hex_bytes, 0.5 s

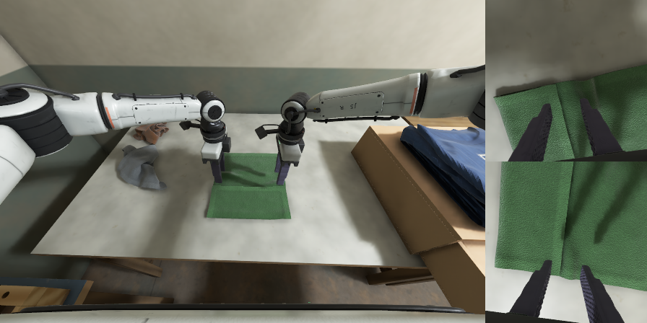R 131 467 345, 0 100 -4, 3 4 100, 44. L -81 467 352, 0 100 -4, 12 4 99, 44. Base. Head 0 49. Camera 1334, 0 75 66, 100 0 0

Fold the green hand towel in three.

80771F97986D7FA804AD67E671A97487A7F57FDA7F800800800800800
